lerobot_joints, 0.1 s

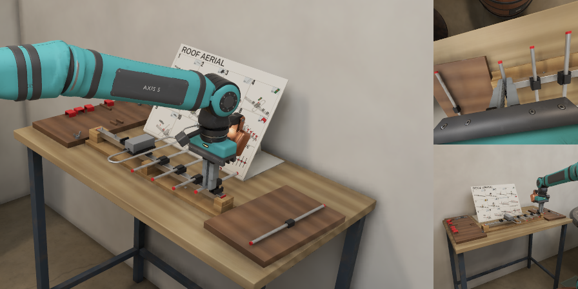R joints -26 -1 107 0 74 -11, 577 251 82, 0 0 -100, -60 80 0, 6. Camera 337 -895 731, 19 89 -42, 98 -18 8
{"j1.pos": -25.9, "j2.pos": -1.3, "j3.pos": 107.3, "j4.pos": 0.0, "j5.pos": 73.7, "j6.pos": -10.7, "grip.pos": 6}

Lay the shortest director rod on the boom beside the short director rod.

{"j1.pos": -25.9, "j2.pos": -1.3, "j3.pos": 107.9, "j4.pos": 0.0, "j5.pos": 73.0, "j6.pos": -10.7, "grip.pos": 0}
